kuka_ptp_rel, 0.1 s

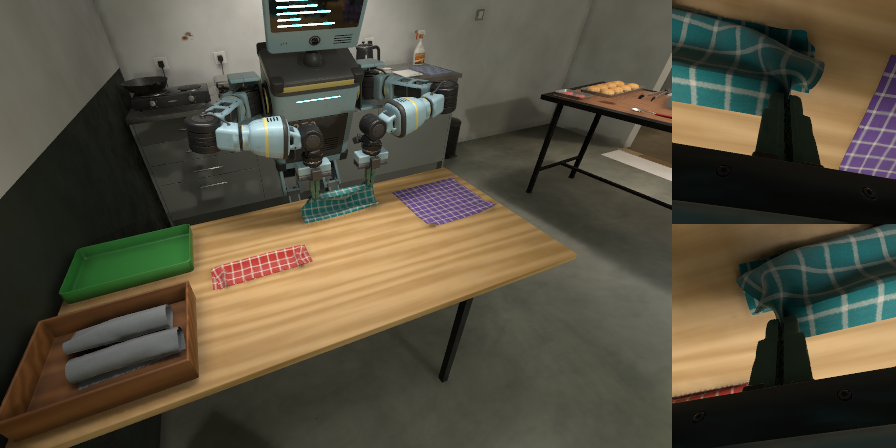R joints 116 33 -98 118 -90 83 -95, 402 -111 109, -5 0 -100, 2 100 0, 2. L joints 116 32 -99 117 -89 82 -96, 398 100 107, -6 0 -100, 1 100 0, 3. Torso joints 424. Base. Camera 1342 -362 681, -76 26 -59, 35 94 -4

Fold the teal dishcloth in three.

R: PTP_REL {A1 0.25, A2 -0.08, A3 0.28, A4 -0.46, A5 0.43, A6 0.27, A7 -0.42}
R: GRIP(0.0)
L: PTP_REL {A1 0.22, A2 -0.03, A3 0.22, A4 -0.44, A5 0.38, A6 0.22, A7 -0.44}
L: GRIP(5.9)
